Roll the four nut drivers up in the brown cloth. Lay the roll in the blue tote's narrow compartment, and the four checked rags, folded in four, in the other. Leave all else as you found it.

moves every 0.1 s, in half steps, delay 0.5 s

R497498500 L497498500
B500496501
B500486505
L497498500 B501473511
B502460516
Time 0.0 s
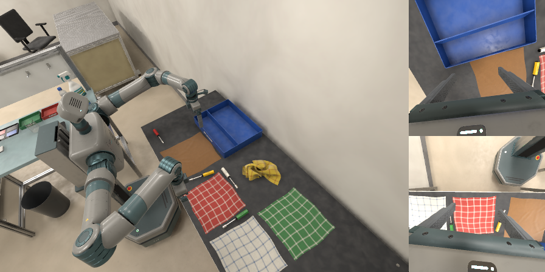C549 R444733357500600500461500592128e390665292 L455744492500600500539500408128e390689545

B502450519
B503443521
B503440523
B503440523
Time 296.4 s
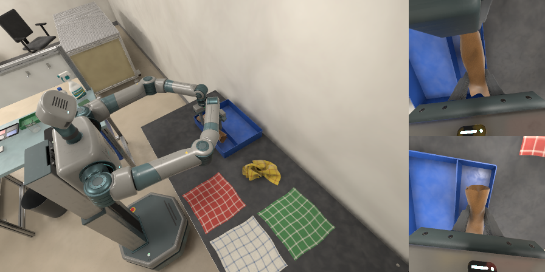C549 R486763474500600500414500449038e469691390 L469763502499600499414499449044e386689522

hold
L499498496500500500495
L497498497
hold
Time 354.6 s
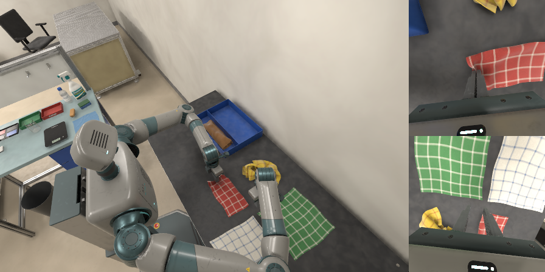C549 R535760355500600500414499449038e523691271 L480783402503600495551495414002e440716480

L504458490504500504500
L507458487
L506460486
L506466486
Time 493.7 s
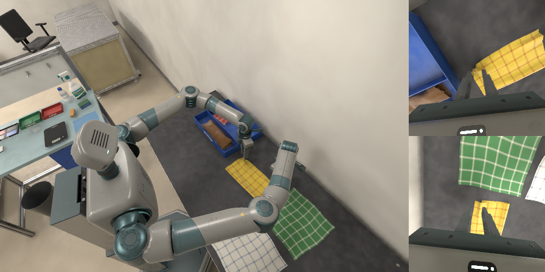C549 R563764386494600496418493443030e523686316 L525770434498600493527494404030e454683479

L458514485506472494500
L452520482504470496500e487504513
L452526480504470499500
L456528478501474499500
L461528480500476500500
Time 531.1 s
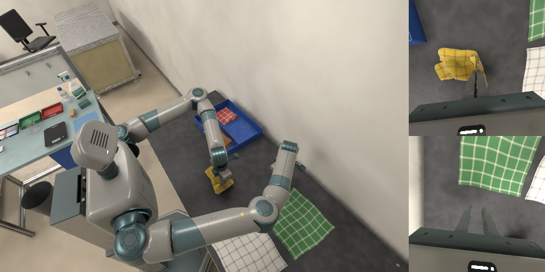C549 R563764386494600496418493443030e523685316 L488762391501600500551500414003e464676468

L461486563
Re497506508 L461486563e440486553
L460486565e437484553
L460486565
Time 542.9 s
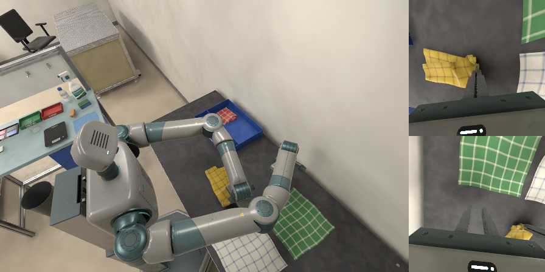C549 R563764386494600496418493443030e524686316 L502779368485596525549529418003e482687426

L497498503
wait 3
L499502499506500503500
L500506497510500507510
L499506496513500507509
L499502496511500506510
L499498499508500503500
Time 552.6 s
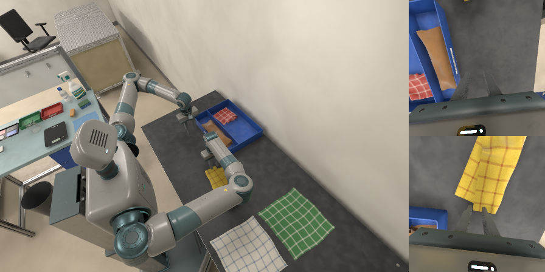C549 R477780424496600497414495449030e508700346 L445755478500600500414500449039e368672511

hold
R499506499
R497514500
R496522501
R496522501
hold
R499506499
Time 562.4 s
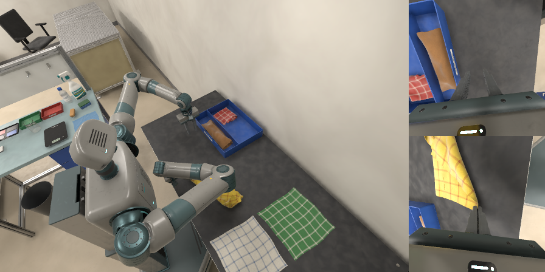C549 R442780406540588524415546474002e493706363 L447756475500600500414500449039e374671511

L552528407499508499500e619506470
L552530407499508499496e618514466
L552530410499508499500e611516462
L548530411500508500500
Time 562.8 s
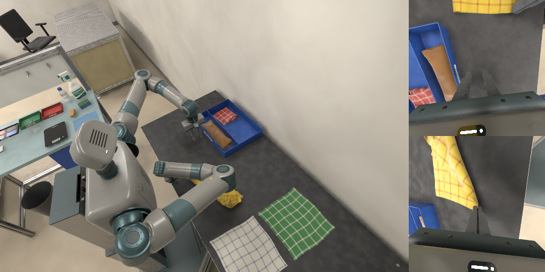C549 R442780406540588524415546474002e493707363 L456759461500600501412500452034e394671510

L545528420500510500500
L539528426500510497500
L536528431500510497500
L535530433500512497500
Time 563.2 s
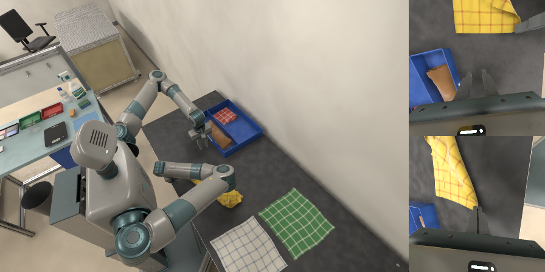C549 R442780406540588524415546474002e493706363 L466764445500600501410500456030e415673505

L535536435500512497500
L533540440500510497500
L525544451500506497500
L517542466500504497500e531524475
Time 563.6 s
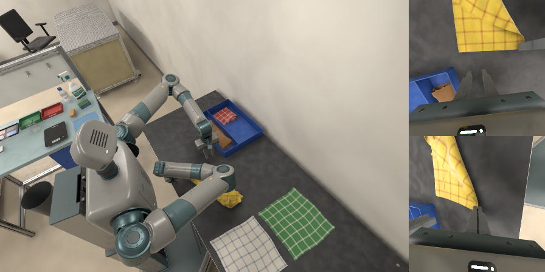C549 R442780406540588524415546474002e493707363 L474769432500600501408500461030e430677498

L507536479e520524480
L504528490e510516490
L501520493
L500516497
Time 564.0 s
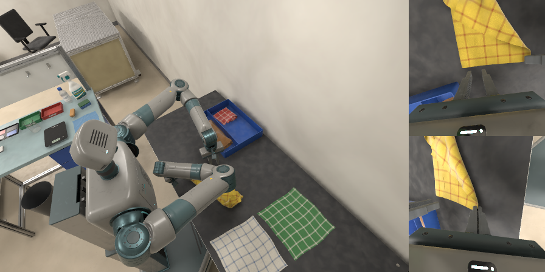C549 R442780406540588524415546474002e493707363 L480776422501600501406501467030e441682490

L500508497
hold
hold
hold
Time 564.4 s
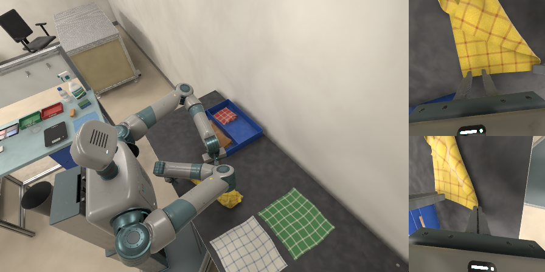C549 R442780406540588524415546474002e493707363 L482782418502600501405502468030e444685488

L497500497
L499502499
L499504499
L500504497
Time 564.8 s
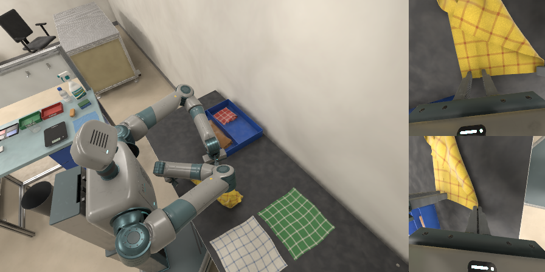C549 R442780406540588524415546474002e493707363 L482784418502600501405502468030e444686487

L500504497
hold
hold
L499502499
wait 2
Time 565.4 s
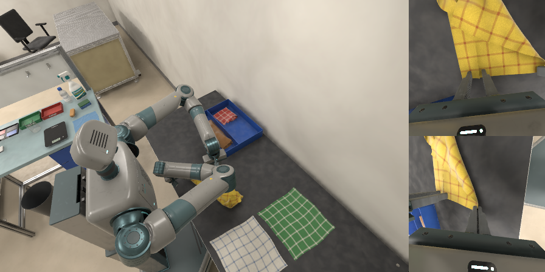C549 R442780406540588524415546474002e493707363 L482784418502600501405502468030e444686487

L500502497500500500495
L501502499
L504500499500500500496
L506502500
L506502500500500500496
L506502500
L506500500501500499495
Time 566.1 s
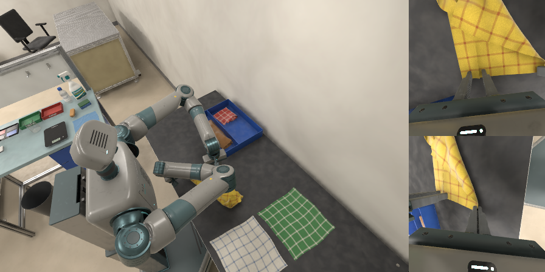C549 R442780406540588524415546474002e493707363 L482784418502600501405502468025e444686487

L506502500
L506502500501500499496
L506502500500500500500
L506502500500500500497
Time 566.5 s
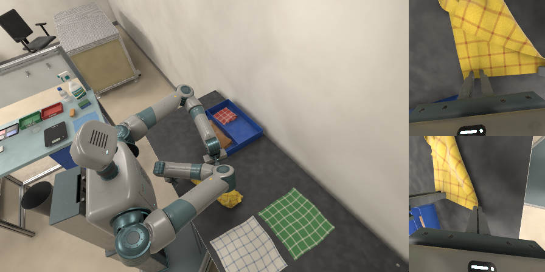C549 R442780406540588524415546474002e493707363 L483784418502600501405502468018e444686487

L508502500
L506502500500500500495
L507502499
L506502500
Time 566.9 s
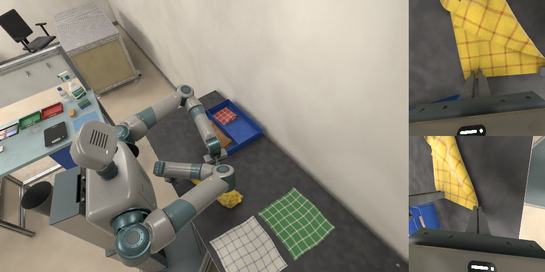C549 R442780406540588524415546474002e493707363 L484784419502600501405502468010e445686487

hold
hold
hold
hold
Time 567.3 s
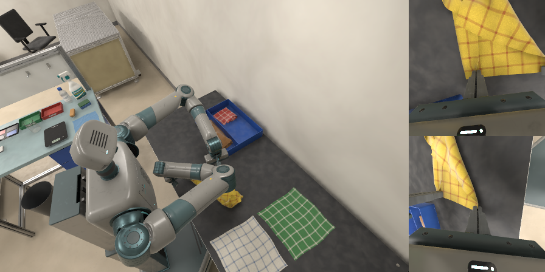C549 R442780406540588524415546474002e493707363 L485784419502600501405502468002e445686487

hold
R501498499499500501500 L501496499
R501496499497500503500 L504488499500500500500
R503492497496500507500 L508478500500500503500
R503488497494498508500 L511468500500498503500
R504484496493498513500e524476482 L516462502500498503500
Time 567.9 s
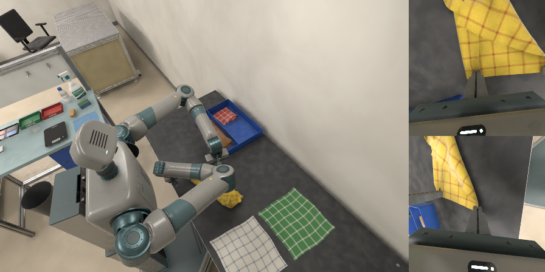C549 R442780406540588524415546474002e493707363 L485784419502600501405502468002e445686487

R507480496493498513500e527476479 L518462502
R511476494491498514500 L528462503499498501500
R514472495490496515500 L538462502500496500500
R520468492490496515500 L547462502500496500500
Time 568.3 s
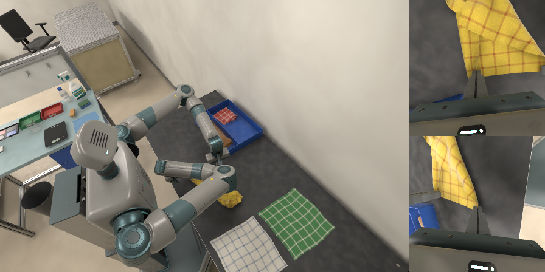C549 R442780406537590522414542472002e495706362 L487782420501600501405501468002e445684487

R523464492490496515500 L549464502
R526462489491498514500 L549464502500496500500
R527460488491496514500 L548464498
R531454481491496514500 L550456494501494499500
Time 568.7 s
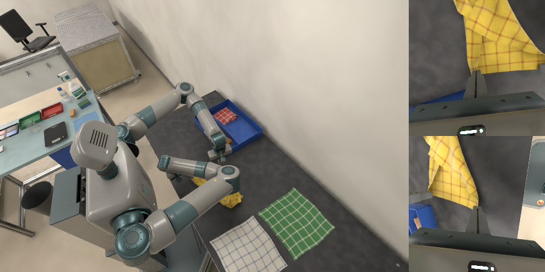C549 R444776405529594517411534469002e499702358 L491775421500600500406500466002e446681487

R537446475491496511500 L547448488501494499500e527468476
R541440468491494511500 L547440485501494499500
R541440462493494510500 L543438481500494500500
R541442459494494508500 L538440482500492500500
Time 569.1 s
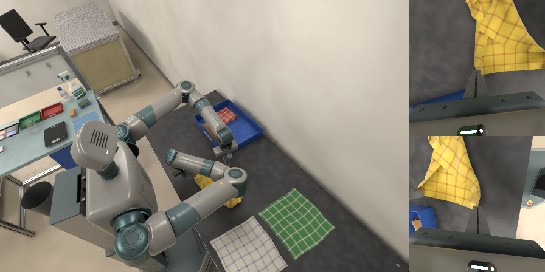C549 R448770404521597512409524465002e506697352 L500769421500600500407500464002e449677484

R541442459494494508500 L536440479500492500500
R543442458494494506500 L533440479
R543442455494494506500 L533440476500494500500
R543440455496494504500 L533440474500494500500
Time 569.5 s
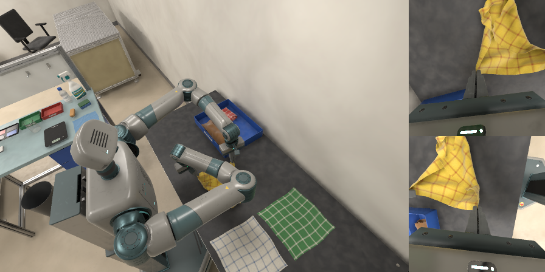C549 R455760400513599508409516461002e513690343 L508760419500600500408500461002e453672480

R542440454496494504500 L536440471500492500500
R543440452497494503500 L537438469501494499500e526468464
R543440452497494503500 L537440466501494499500e529466458
R544438451497494503500 L539438465501494499500e529466455
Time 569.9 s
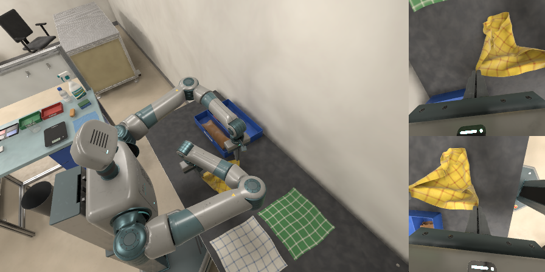C549 R463751393509599506410511458002e519683332 L514750416500600500410500457002e457667476

R544438451497492503500 L539438462500494500500e530468451
R543438450 L539438459500494500500
R543440450499494501500 L539438459500494500500
R542440448499496501500 L537438455
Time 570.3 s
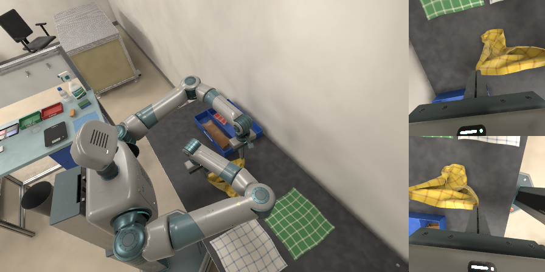C549 R471740385507600504411508455002e523675321 L521740412500600500411500454002e461661471

R539440448 L537438455500496497500
R537442447497498500500 L535442452
R535444447 L532444452
R533446448 L530446451
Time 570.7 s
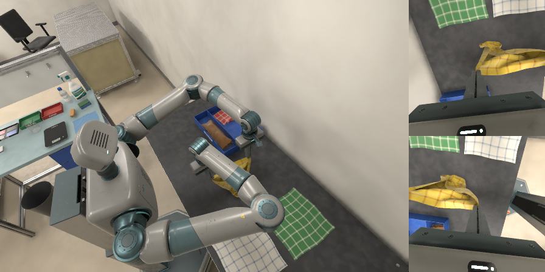C549 R479730377505600504413507451002e526668308 L528730405500600500413500451002e466655462

R532448447 L529448449
R532450447 L530450448
R530452448 L530452448e525480428
R529454447 L532452447e524480424
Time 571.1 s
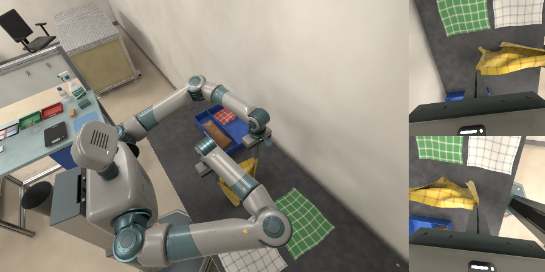C549 R486720368505600503414506450002e526662295 L535720397500600500414501449002e470651453

R527454448 L527454448e521478424
R523460458 L523462455
R516470468 L517470466
R509482483 L509482483
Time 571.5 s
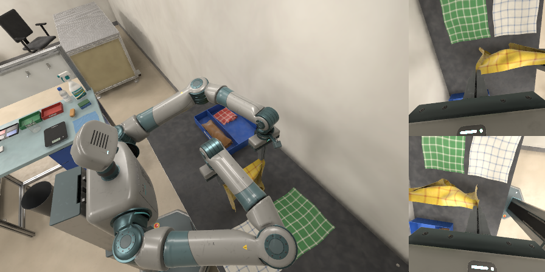C549 R492712359505600503414506450002e525658283 L541711389500600500414500449002e474647442

L501490493
hold
L496498501
hold
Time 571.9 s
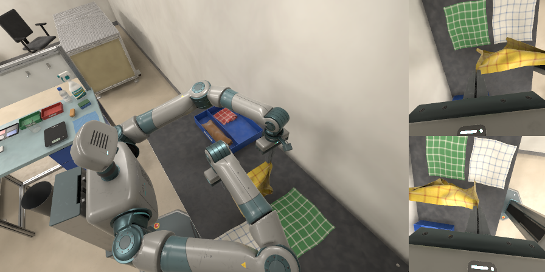C549 R496705351505600503414506450002e524655273 L546705380500600501414501449002e477644431

hold
hold
hold
R496498504 L496498504
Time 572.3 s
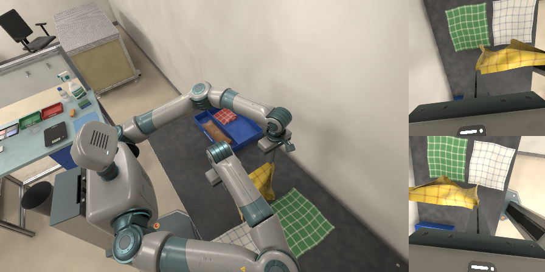C549 R497704350505600503414506450002e523655272 L546704379501600500414501449002e477643430

L496498504499498501500
R494498503 L496498504
hold
hold
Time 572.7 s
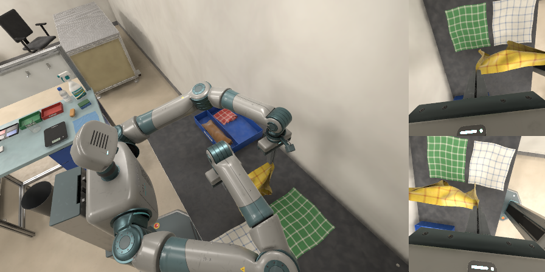C549 R497704350505600503414506450002e523655272 L546704379501600501414501449002e477643430

hold
hold
hold
hold
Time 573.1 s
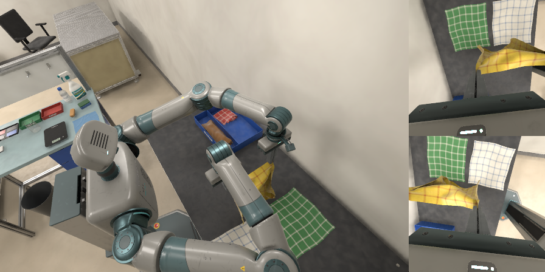C549 R497704351505600503414506450002e523655272 L546704380500600500414500449002e477644430

hold
hold
hold
hold
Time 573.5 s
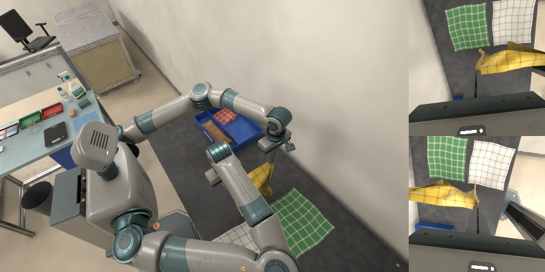C549 R497704350505600503414506450002e523655272 L546704380500600500414500449002e477644430

hold
hold
hold
hold
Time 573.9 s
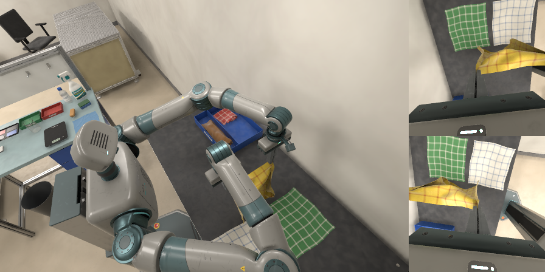C549 R497704350505600503414506450002e523655272 L546704380500600500414500449002e477644430

hold
hold
hold
hold
